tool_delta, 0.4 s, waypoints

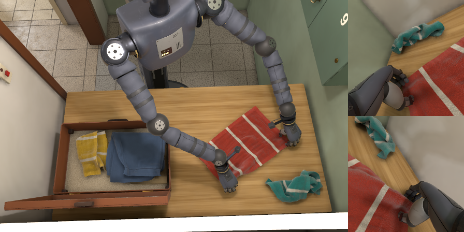R 241 1380 174, -1 100 1, 56 2 -83, 37, tips 15 21 124, 21 73 125, 4 72 125, -13 73 122, -28 75 109. L 551 1382 384, -1 100 1, -56 -1 83, 36, tips 15 -21 125, 21 -72 125, 4 -72 125, -12 -73 122, -28 -75 109. Base. Camera 1402, -2 94 35, 100 2 0

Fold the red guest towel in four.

R499506500500500500499t500500500i500500500m500500500r500500500l500500500 L500493499500500500499t500500500i500500500m500500500r500500500l501500500 B500500500
